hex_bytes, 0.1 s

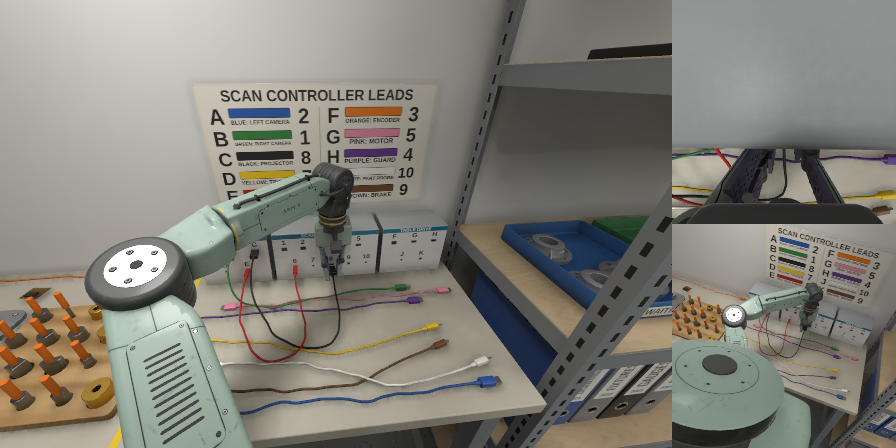R -9 440 534, -1 100 3, 99 0 11, 19. Base. Camera 490, 0 49 87, 100 0 0

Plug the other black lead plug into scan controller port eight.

8327FA7F9800800800FFF800800800
